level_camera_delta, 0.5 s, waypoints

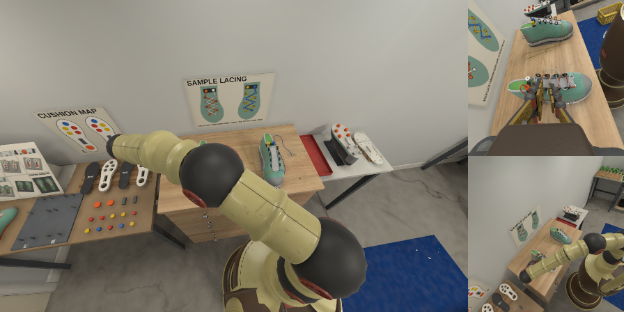R -173 631 426, 66 69 30, 15 26 -95, 12. Camera 1731, 1 82 58, 100 -1 0

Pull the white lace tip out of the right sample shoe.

R488526508500534460500
